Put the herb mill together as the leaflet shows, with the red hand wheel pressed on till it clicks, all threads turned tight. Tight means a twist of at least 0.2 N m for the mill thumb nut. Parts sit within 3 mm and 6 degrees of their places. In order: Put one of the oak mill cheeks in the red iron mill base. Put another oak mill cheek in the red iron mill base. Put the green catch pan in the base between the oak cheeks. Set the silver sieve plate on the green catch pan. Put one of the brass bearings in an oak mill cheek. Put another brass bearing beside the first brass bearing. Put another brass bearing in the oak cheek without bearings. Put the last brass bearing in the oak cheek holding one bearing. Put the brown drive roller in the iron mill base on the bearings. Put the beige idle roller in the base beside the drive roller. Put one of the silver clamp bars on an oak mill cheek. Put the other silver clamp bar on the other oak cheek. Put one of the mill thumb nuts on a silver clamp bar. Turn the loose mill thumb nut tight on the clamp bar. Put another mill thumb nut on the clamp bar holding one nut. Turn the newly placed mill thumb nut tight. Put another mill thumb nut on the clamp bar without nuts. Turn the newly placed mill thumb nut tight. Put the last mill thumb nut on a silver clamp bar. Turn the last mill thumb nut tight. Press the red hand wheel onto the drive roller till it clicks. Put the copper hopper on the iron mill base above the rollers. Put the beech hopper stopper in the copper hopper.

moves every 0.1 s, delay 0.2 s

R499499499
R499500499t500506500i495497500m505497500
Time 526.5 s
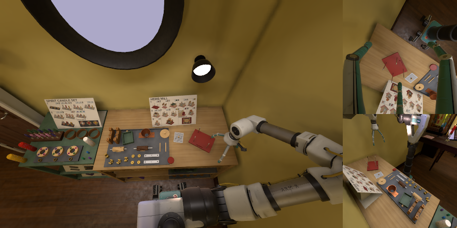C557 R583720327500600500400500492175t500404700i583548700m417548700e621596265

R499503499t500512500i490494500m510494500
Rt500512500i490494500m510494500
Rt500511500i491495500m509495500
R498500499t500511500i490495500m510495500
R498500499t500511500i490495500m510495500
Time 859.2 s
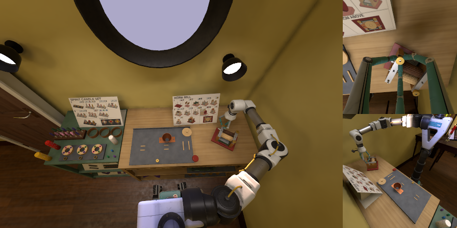C557 R611761390500600500576500435020t500484698i515508698m486510699e623668303

R498498498500584500500e498500503
R498498498500584500500
R498498498501585500500
R498498498501585500500t500522492i473487488m526479487
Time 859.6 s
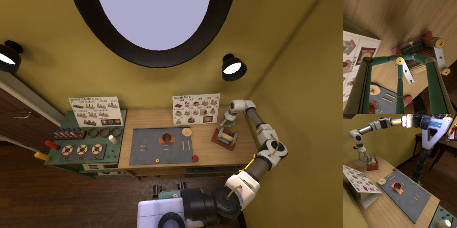C557 R611761390500600500509500400020t500484699i515508698m486510699e622668303

R497498498501585500500
R497498499500584501500
R497498499500584501500
R497498499500584501500
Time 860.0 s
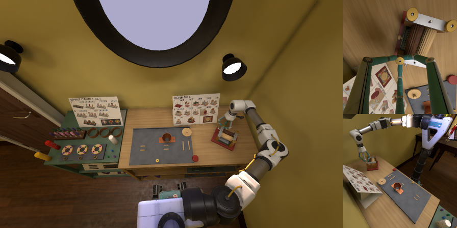C557 R611761390500600501420501439020t500484699i514508698m485509699e623668303

R497498499500585500500e498500503
R497498499500585500500
R498498500500585500500
R498498500500584500500
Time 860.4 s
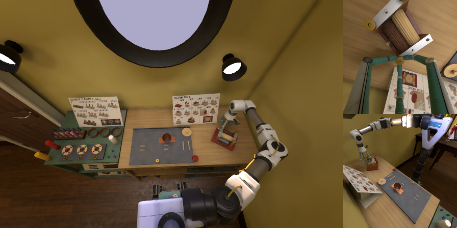C557 R611761390500600500403500524020t500484699i513509698m485508699e623668303

R498498500501580500500t500523492i474485488m529481486
R499498500501560500500
hold
R499498499
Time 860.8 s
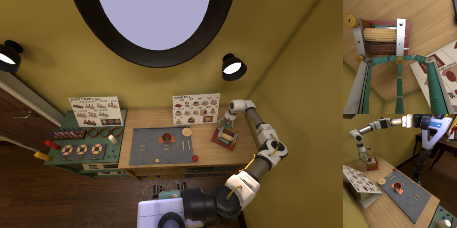C557 R611761390501600500456500590020t500484699i513508698m485508699e622668304

hold
R499498499500502500500
Ri475485489m528481487
hold
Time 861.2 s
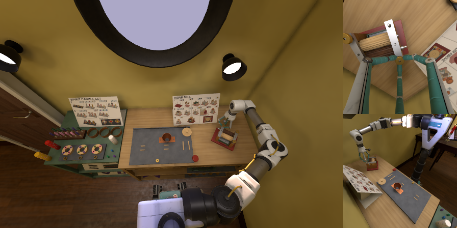C557 R611761390501600500475500597020t500484699i513508698m485508699e623668303

Rt500514495i484491493m518487492
R499498499500498500500t500505499i494497498m506496498
R499498499500492500500t500499500i500501500m499500500
R499498499500472500500t500499500i501501500m499501500
R499498499500450500500t500499500i502501500m499501500
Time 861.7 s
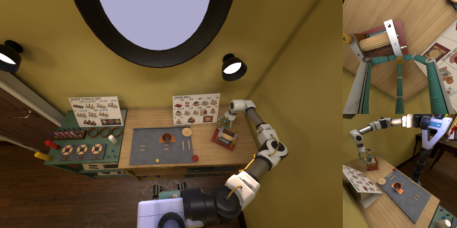C557 R611761390500600500475500597022t500482699i514508698m484509699e623668303

R499498499500432500500t500499500i502501500m499501500
R499498498500423500500t500498500i503501500m498502500
R499499498500419500500t500498499i502501500e499499501
R499499498500418500500
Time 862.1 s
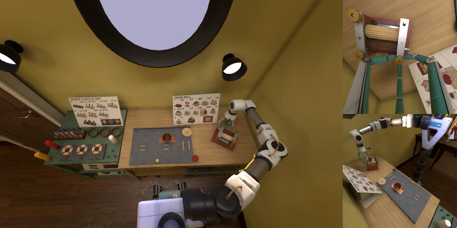C557 R611761391500600500432500573027t500480699i516510698m482510699e623668303

R499499499500418500500t500499500i501500500m499501500
R499498499500418499500t500499501i502501501
R498498499500418499500t500499501
R498498498500418499500m499500500
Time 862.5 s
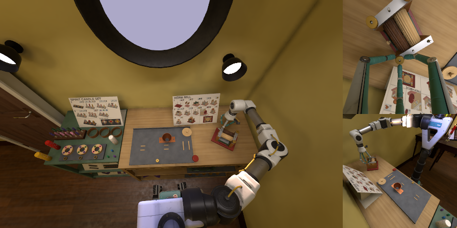C557 R611761391500600500400500496031t500478699i518511699m481511699e623668303

R499498498500418500500t500499500i501500500
R499498498500418500500
R499498499500418500500i501500500
R499499499500418500500
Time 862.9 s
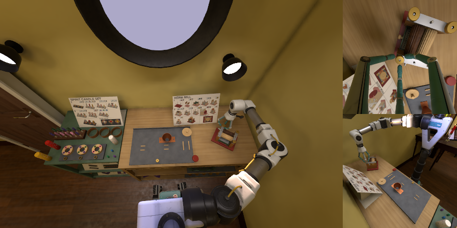C557 R611761390500600500439500421034t500477699i520512699m480511699e623668304

R499499499500418500500e498499503
R499499498500418500500
R499498499501418500500
R499498498501418500500
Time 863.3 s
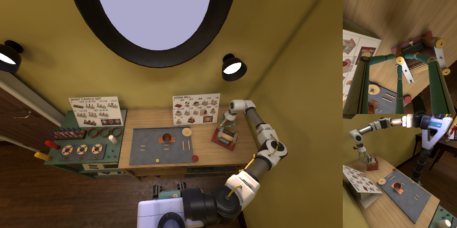C557 R611761390500600500521500402034t500476699i520512699m480511699e623668304

R499498498500418500500
R499498498500418499500
R499498499500418499500
R498498499500418500500
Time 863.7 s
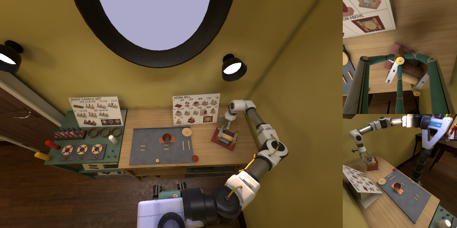C557 R611761390500600500588500452034t500476699i520512699m480511699e623668303

R499498499500419500500
R499498499500422500500
R499498499500442500500
hold
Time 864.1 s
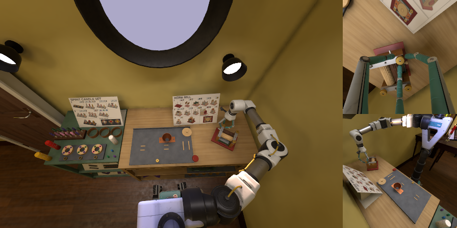C557 R611761391500600500597500526034t500476699i520512699m480511699e623668303

R499499498500485500500
hold
hold
hold
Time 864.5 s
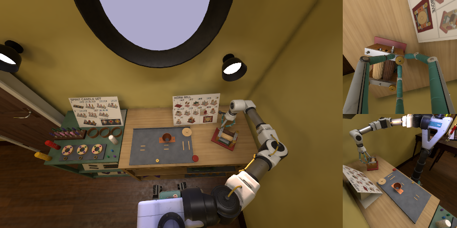C557 R611761391500600500572500569034t500476699i520512699m480511699e623668303

R499498499500501500500t500503500i498499500m502499500
R499498499500503500500t500508500i496498500m507496500
R499498499500508500500t500505500m504498500
R499498499500515500500t500505500i496498500m504498500e499498501
R499498499500530500500t500500499i496498500m500501500
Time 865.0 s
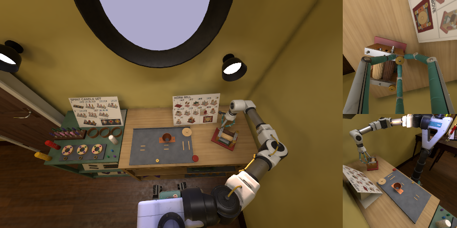C557 R611761391500600500573500569026t500481700i518510699m483509699e623668303

R499498499500546500500i496498500
R499498499500558500500t500508498i492496497m509494497
R499498498500564500500t500522493i476488490m525483489
R499498498500565500500t500530488i465482482m536477481
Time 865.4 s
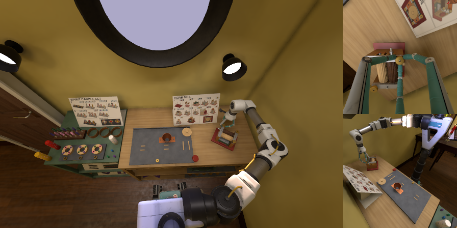C557 R611761391500600500591500542025t500481699i516508700m483511700e623667304

R499498498500566500500t500526490i468484485m532478484
R499498498500567500500t500524491i469485485m529479485
R499498498500567500500
R499498498500567500500t500523492i470485486m528479486
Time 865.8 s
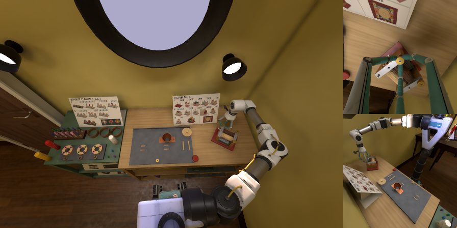C557 R611761390500600500597500475020t500485698i515507699m486510699e623668303

R499498498500567500500i470486486
R499498498500567500500e499499501
R498498498500565500500
R498498498500556500500t500524491i468485485m529477485
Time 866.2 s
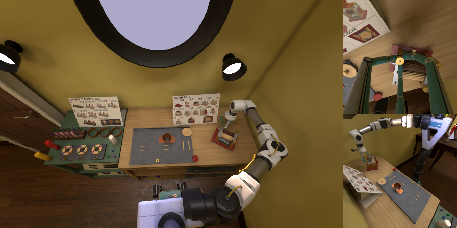C557 R611761390500600500557500418020t500484698i515507699m486510699e623668303

R498498498500545500500t500526490i466484484m531476484
R498498498500536500500t500529488i462482481m534474481
R498498498500532500500t500532486i459480478m538473477
R498498498500530500500
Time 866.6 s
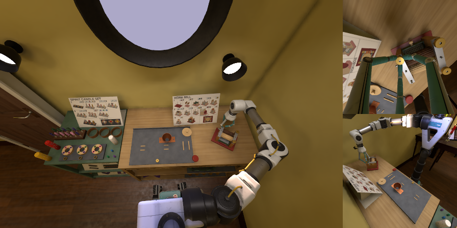C557 R611761390500600500502500400020t500484698i514508699m486509699e623667303

R498498498500530500500
R498497498500529500500m539472477
R497497498500529500500t500532486i458479477m540472476
R497497499500529500500
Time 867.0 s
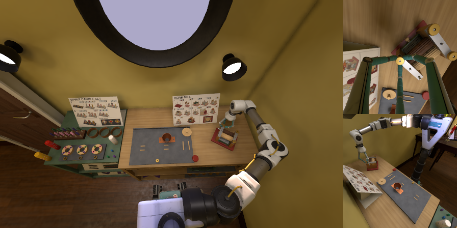C557 R611761390500600500470500405019t500485698i514508699m486509699e623668303

R497498499500529500500
R497498499500529500500
R497497499500529500500
R497497499500530500500
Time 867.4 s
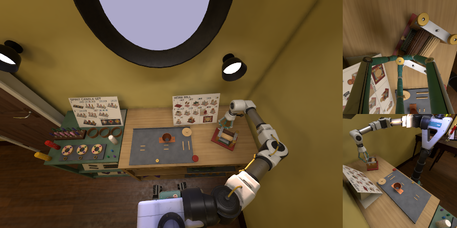C557 R611761390500600500442500418019t500485698i514508699m485509699e623668303

R497497499500530500500
R497497499501530500500
R497497499501529500500
R498497499501529500500
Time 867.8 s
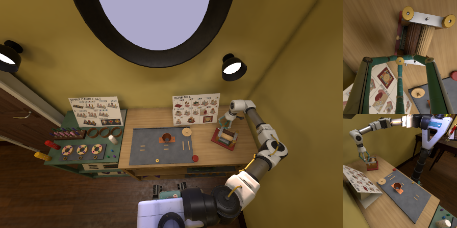C557 R611761390500600500420500441019t500485698i514508699m485509699e622668303

R498497499500529500500
R498497499500529500500
R497497499500529500500
R498497499500529500500
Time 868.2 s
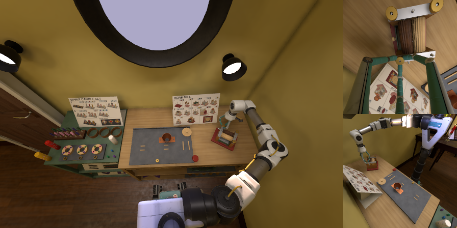C557 R611761390500600500405500468019t500485698i514508699m485509699e623668303

R498497499500530500500e498499503
R498497500500530500500
R498497500501530500500
R498497499501529500500
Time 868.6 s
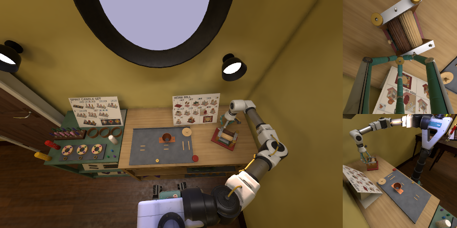C557 R611761390500600500400500499019t500485698i514508699m486509699e622668303

R498497499501529500500
R498497499500529500500
R498497500500529500500
R498497500500524500500t500532487i457481476m539470476
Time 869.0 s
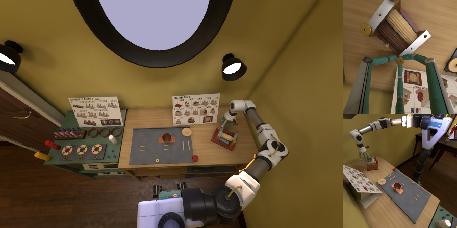C557 R611761390500600500404500529019t500485698i514507699m486510699e623668303

R498497499500518500500
R498497499500513500500
R498497499500511500500i456482476m537469476
R498497499501511500500
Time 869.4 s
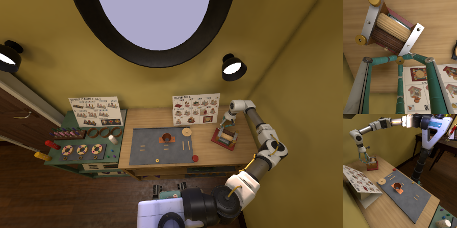C557 R611761390500600500415500552019t500484698i515507699m487510699e622668303

R498497499501510500500
R499498498500497500500
Ri456483477
hold
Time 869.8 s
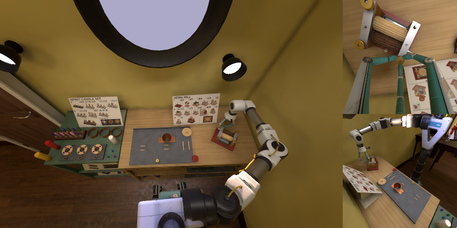C557 R611761390500600500421500561019t500484698i514507699m487510699e622668303

hold
hold
R499498499500507500500
R499498499500513500500t500531487m537469477
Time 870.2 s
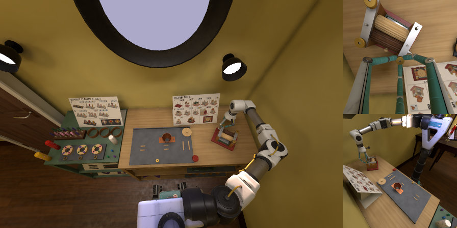C557 R611761390500600500417500556019t500485698i514508699m486509699e622668303

R499498499500518500500
R499498499500520500500
R499498499500521499500
R499498499500520499500
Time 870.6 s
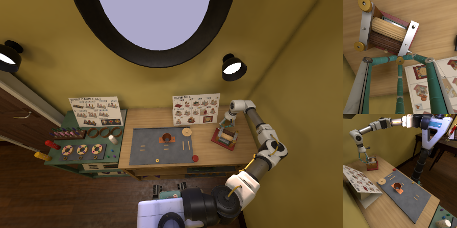C557 R611762390500600500424500565019t500485698i514508699m486509699e623668303

R499498499500516500500i456483476m537468476
R499498499501511500500
R499498498501508500500
R499498498500506500500
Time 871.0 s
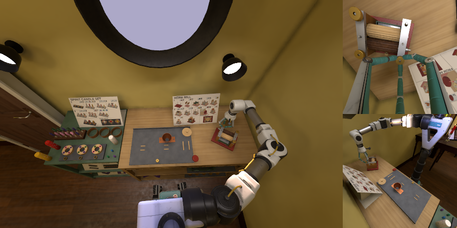C557 R611762390500600499438501578019t500485698i514507699m486510699e623668304

R499498499500505500500i455484476m537466475
R499498499500504500500
R499498499500504500500
R499498499500505500500
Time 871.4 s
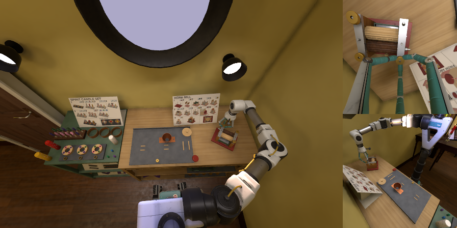C557 R611762390500600500443500582019t500485698i514507699m486510699e623668303

R499498499500505500500
R499498499500505500500
R499498498500504500500
R499498498500504500500i454485476m537465475
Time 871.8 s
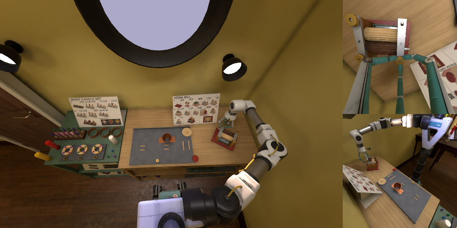C557 R611762390500600500446500584019t500484698i514507699m486510699e623669303

R499498499500504500500
R499498498500500500500
hold
hold
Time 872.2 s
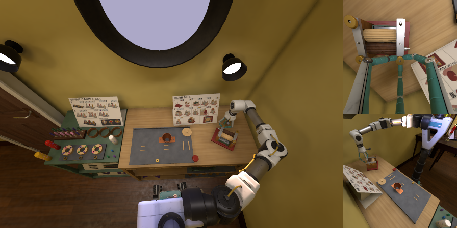C557 R611762390500600500449500586019t500485698i514507699m486510699e623669303

Ri454486476m536465475
hold
Rt500527490i460486481m533470480
R499498499t500511497i483494494m514486494
Rt500499500i501500500m500500501
Rt500499500m499500500
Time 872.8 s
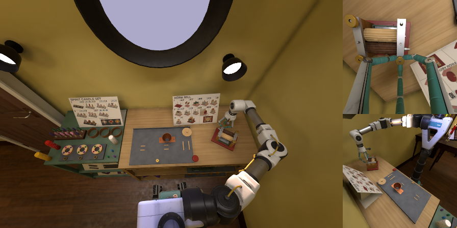C557 R611762390500600500447500585019t500485698i514508699m486510699e623669303

Rt500499500i501501500m498500500
Rt500498499i500502499m498500499
Rt500496500i502503500m497501500
Rm497501500
Rt500498500
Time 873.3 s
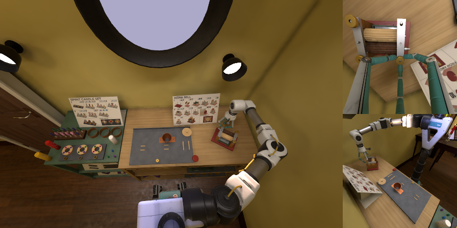C557 R611761390500600500448500585026t500481698i517509699m484511699e623669303

Rt500499500i502501500m498500500
Rt500498500
Rt500498501
Rm499500500
Ri501501501
hold
Rt500498500i502501500m498501500
R499492498t500497500i502501500m497501500
R498484498m498501500
R490476495500499500500
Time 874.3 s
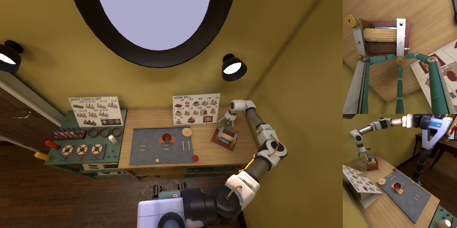C557 R611761390500600500448500585035t500476699i521512700m479512699e623669303

R480474490500497500500
R463481482500492500500
R449492475500486500500
R436503469500479500500
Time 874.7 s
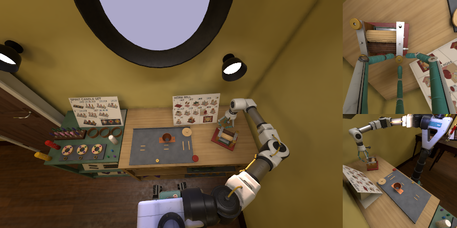C557 R609756389500600500447500585040t500474699i523513700m477513699e624667302

R429509465500474500500
R424511463500470500500
R423512462500469500500
R422513462499468500500e491508511
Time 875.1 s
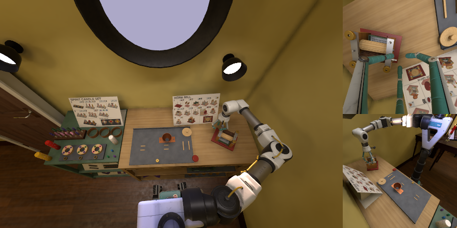C557 R595755383500600500435500576040t500474699i523513700m477513699e625666300

R422513463499468500500e488508515
R422513463499468501500e484509519
R422512463500468501500e481512521
R422512462500468501500e477513524
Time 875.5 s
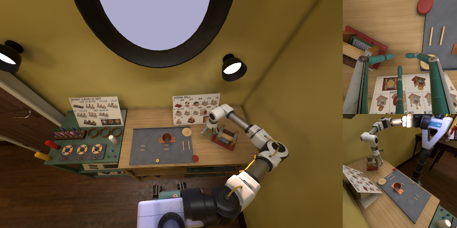C557 R569760371501600500412501547040t500474699i523513700m477513699e623669303

R422512462500468500500e473515527
R422512462499468500500e468515530
R423513462499468500500e463516532
R423513462500468500500
